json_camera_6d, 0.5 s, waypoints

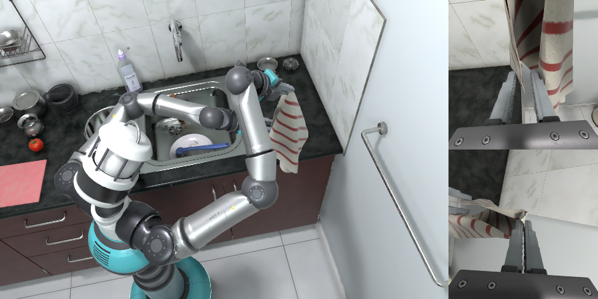R 186 -171 1080, 65 -2 76, 57 -65 -51, 2. L 170 -75 1235, 91 10 39, 17 79 -59, 24. Camera 1394, -9 -58 -81
{"right": {"position": [0.186, -0.171, 1.080], "rotation": [-0.503, -0.760, 0.412, 0.567, -0.650, -0.507], "gripper": 0.002}, "left": {"position": [0.170, -0.075, 1.235], "rotation": [0.367, -0.602, -0.709, 0.168, 0.792, -0.586], "gripper": 0.024}}

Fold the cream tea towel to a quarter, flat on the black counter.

{"right": {"position": [0.186, -0.171, 1.080], "rotation": [-0.503, -0.759, 0.412, 0.566, -0.650, -0.506], "gripper": 0.000}, "left": {"position": [0.170, -0.075, 1.235], "rotation": [0.367, -0.602, -0.709, 0.168, 0.792, -0.586], "gripper": 0.000}}
